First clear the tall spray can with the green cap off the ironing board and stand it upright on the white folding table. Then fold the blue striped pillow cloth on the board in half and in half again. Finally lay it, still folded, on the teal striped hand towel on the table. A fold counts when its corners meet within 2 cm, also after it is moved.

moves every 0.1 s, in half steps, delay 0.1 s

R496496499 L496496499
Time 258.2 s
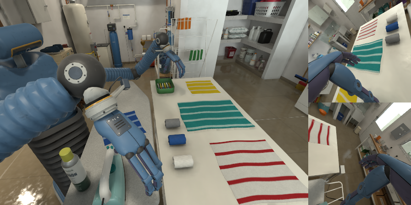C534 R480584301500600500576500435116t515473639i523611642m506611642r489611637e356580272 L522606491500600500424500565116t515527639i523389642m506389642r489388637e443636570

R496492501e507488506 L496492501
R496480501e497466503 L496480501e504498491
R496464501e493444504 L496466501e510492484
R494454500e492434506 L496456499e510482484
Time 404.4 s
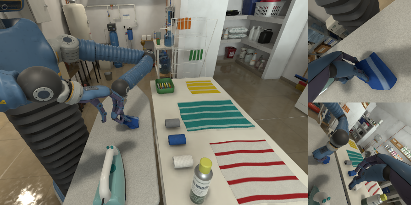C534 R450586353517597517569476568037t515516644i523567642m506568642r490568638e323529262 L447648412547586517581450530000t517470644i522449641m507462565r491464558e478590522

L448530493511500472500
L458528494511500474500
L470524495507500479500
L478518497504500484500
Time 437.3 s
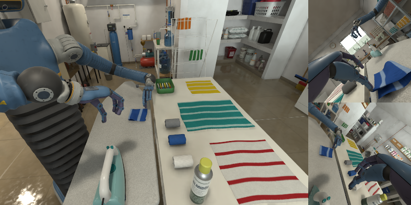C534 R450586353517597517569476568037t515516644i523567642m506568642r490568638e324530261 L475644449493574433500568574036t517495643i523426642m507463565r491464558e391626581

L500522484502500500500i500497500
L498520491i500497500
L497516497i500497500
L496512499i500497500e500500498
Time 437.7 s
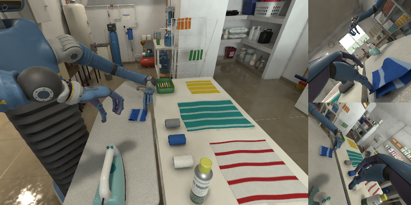C534 R450586353517597517569476568037t515516644i523567642m506568642r490568638e323529261 L476649446493574433500567574038t517495643i523422642m507463565r491464558e393628580

L498506500i500497500e502498500
L498500500i500497500e502500499
Li500497500
hold
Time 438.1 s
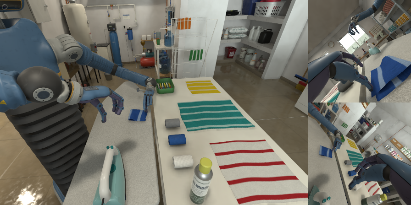C534 R450586353517597517569476568037t515516644i523567642m506568642r490568638e323529261 L476650446493574433500567574040t517495643i523418642m507463565r491464558e393628580

hold
L496498501
L495498503
L495498505t500501500
L494496509
L493496511
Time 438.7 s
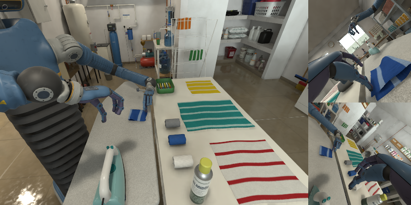C534 R450586353517597517569476568037t515516644i523567642m506568642r490568638e323529261 L475651447493574433500567574039t516495644i523418642m507463565r491464558e392628580

L493496511
L494496509
L492496508
hold
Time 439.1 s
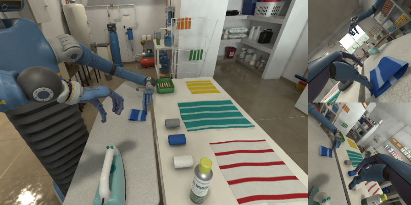C534 R450586353517597517569476568037t515516644i523567642m506568642r490568638e323529261 L475651449493574433500567574040t516495644i523418642m507463565r491464558e390628581

hold
hold
L498486501
L498474501
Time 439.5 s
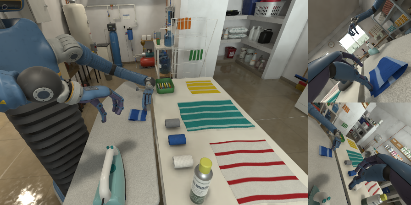C534 R450586353517597517569476568037t515516644i523567642m506568642r490568638e323529261 L474650450493574433500567574040t516495644i523418642m507463565r491464558e389628581

L498466501
L492468506e501484511
L474474529
L457480549
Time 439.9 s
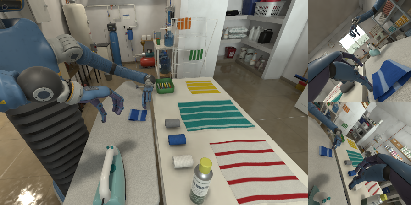C534 R450586353517597517569476568037t515516644i523567642m506568642r490568638e323529261 L474645450493574433500567574041t516496644i523418642m507463565r491464558e389626582

L451496550
L458508537e444500511
L464516530e454498509
L468516527
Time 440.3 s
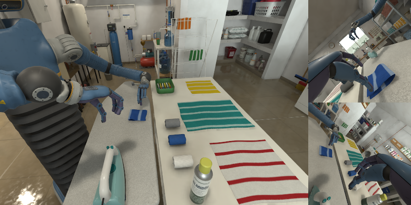C534 R450585353518597517569476568037t515516644i523567642m506568642r490568638e323530261 L464645460493574433500567574041t517496644i523418642m507463565r491464558e374625586

L477510517
hold
hold
hold
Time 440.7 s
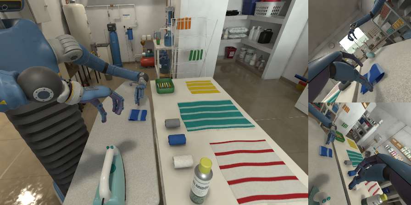C534 R450586353517597517569476568037t515516644i523567642m506568642r490568638e324530261 L461647463493574433500567574041t517496644i523418642m507463565r491464558e369625586

L498496500t502501501i501502501m499500502r499501502
hold
Lt501501501i501502501
Li501502501m499500502r499501502
Lt500501501
Li501502501m499500502
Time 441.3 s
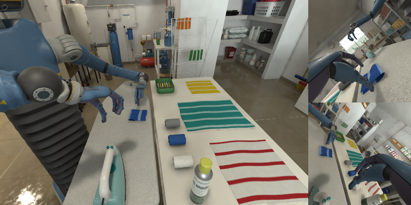C534 R450586353517597517569476568037t515516644i523567642m506568642r490568638e324530261 L461647463493574433500567574040t518497645i524420644m505463568r490466561e370625586

Li501502501m499500502r500500502
Lt500501500
Li501503500m499500502r500500502
Lt500501500i501503500m500500502r500500502
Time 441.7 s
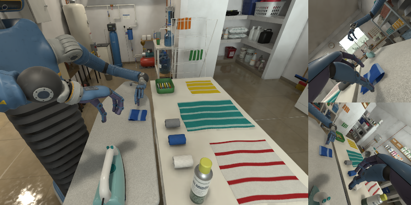C534 R450586353517597517569476568037t515516644i523567642m506568642r490568638e324530261 L461647463493574433500567574040t518498646i525422645m504463570r489466563e370625586

Li501503500m500500502
Lt500501500i501503500m500500502r500500502
Li501503500m500500502r500500502
L495492497505506495500t500501500i501503500m500500502
L488486489511518488500i500503500m500500502r500500502
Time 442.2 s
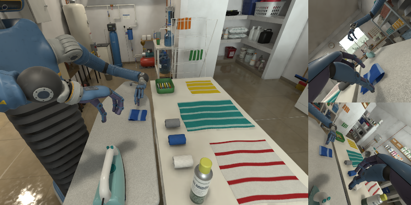C534 R450586353517597517569476568037t515516644i523567642m506568642r490568638e324530261 L461647463493574433501567574039t518499646i527428645m504463574r489466566e371624587

L483482484515526481500t500501500i500503500m500500502r500500502
L482482483517530480500t500501500i500503500m500500502r500500502e567458513
L481482485517530480500i500503499m500500502r500500502e569454513
L482482483517530482500t500501500i499503499m500500502r500500502e572454510
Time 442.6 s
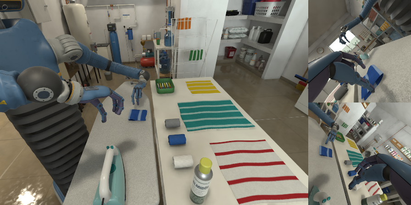C534 R450586353517597517569476568037t515516644i523567642m506568642r490568638e324530261 L458645461491581442520558579038t518500646i527431645m504463576r490466568e380619589

L482484483517530482500i499503500m500500502r500500502e571458505
L482482483517530482500t500501500m500500502r500500502e574456502
L480484483517530482500t500501500i500502500m500500502r500500502e572454499
L480488483517530480500i499503499m500500502r500500502e573452498
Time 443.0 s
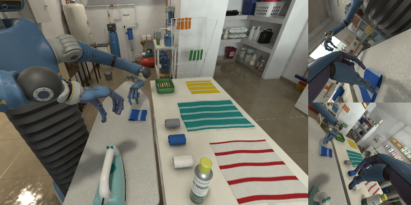C534 R450586353517597517569476568037t515516644i523567642m506568642r490568638e323529261 L455642458492589455544544578037t518501646i526435644m504463579r490466571e394609590

L480488483516530479500t500501500m500500502r500500502e572450493
L480492483515530481500t500501500i499502500m500500502r500500502
L482494483517530482500i500502500m500500502r500500502
L482496483517530482500t500501500i500502500m500500502r500500502
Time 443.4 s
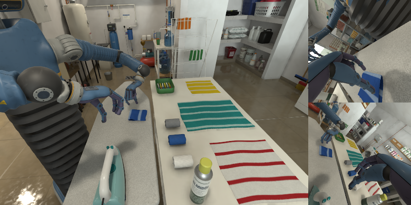C534 R450586353517597517569476568037t515516644i523567642m506568642r490568638e323529261 L452641455497594467566527570037t518502646i525438644m504464581r490466573e409599590

L482500483517530482500t500501500i500503500m500500502r500500502
L481500485517530480500m500499502r500500502
L479502484517530480500t500501500i499503499m500499502r500500502e583424471
L479504484517530482500t500501500i499503499m500499502r500500502e584418467
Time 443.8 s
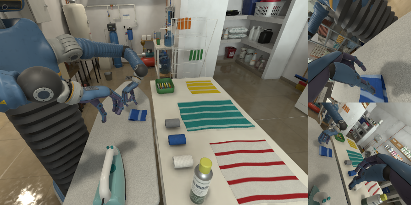C534 R450586353517597517569476568037t515516644i523567642m506568642r490568638e323529261 L449642452506598481584505554036t517503646i525441644m504463584r490466576e429583584

L480506483517530482500i499503499m500499502r500500502e589410458
L482506483515530481500t500501500m500499502r500500502e589400448
L479508484515530481500t500501500i500502500m500499502r500500502e590390436
L481508487517530480500t500502500i500502500m500499502r500500502e589386423
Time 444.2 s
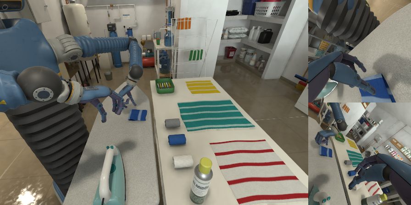C534 R450586353517597517569476568037t515516644i523567642m506568642r490568638e323530261 L446645449516598491593488534036t517504646i524444642m504462587r490466579e448563574

L483506487517530480500t500503500i500502500m500499502r500499502e588384411
L483508487517530482500t499504499i499503499m500499502r500499502
L483512487515526481500t499507498i499503499m500500502r500499502
L483520487513522481500t499506498i499503499r500499502e566418391
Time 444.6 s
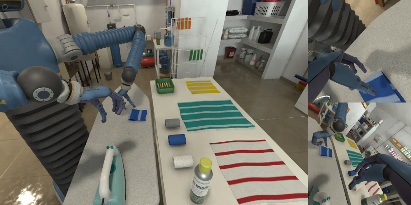C534 R450586353517597517569476568037t515516644i523567642m506568642r490568638e323529261 L443647447529596499595471510039t517508645i524447642m504461589r490465581e466540554

L484526490509516482500i500503499m500500501r500499502e556428392
L487530495504508484500t500501500m500500501r500499502e540450413
L490528498499502487500t500501500i499502500r500499502e526478447
L496524501498500491500i499502500m500500501r500499502
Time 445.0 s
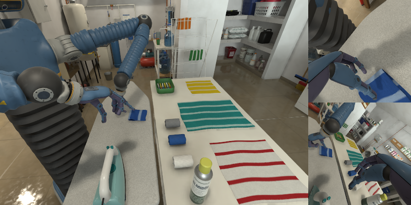C534 R450586353517597517569476568037t515516644i523567642m506568642r490568638e323529262 L441653445541591501591459499042t516513644i523451641m504461591r490464584e475529536

L498512501500500494500i499502500m500500501r500499502
L498504500i500502499r500499502
Lm500501501
Lr500500502
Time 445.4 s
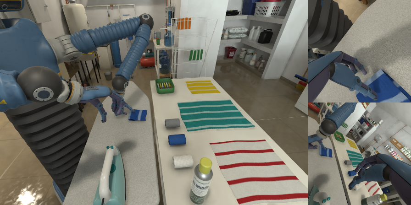C534 R450586353517597517569476568037t515516644i523567642m506568642r490568638e323529262 L441656445544590500590456500042t516514643i522453641m504461592r490463586e476529534

Lm500500501
Lt502501500m500502500r500502500
Lm500500501r500502500
Lt501501500m500500501
Lt500502499m500500502r501502500
hold
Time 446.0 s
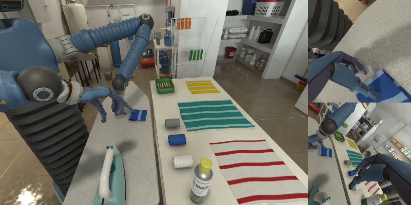C534 R450586353517597517569476568037t515516644i523567642m506568642r490568638e323529261 L442656445544590500590456500043t518516643i522454640m504462594r490465588e476529534

Lt500502499
Lm500500501r500502500
Lt500501500
Lt500501500m500500501r500502500
Lm500500501r500502500
Lm500500501
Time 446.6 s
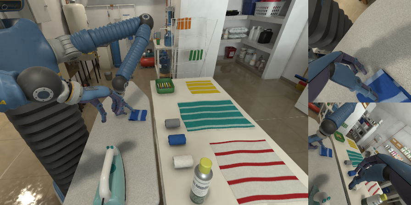C534 R450586353517597517569476568037t515516644i523567642m506568642r490568638e323529261 L442656445544590500590456500045t517518642i522454640m504463596r490469588e476529534

Lt500501500m500500501r500502500
Lm500500501
Lm500500501r500502500
Lt500503499m500501502r501503500
L498500500e505488487
L500502500m500500502r501503500e506480475
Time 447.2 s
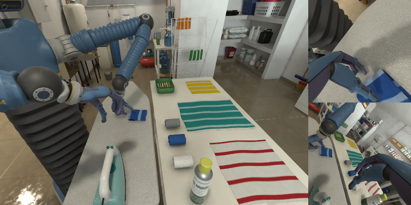C534 R450586353517597517569476568037t515516644i523567642m506568642r490568638e323529261 L442656445544590500590456500047t517521641i522454640m504463599r491473588e476529533

L500502500m500500502r500503500e507478473
L500500500r500503499e504484483
Lm500500502r500502498e503492488
L498498501m500500502r500502498
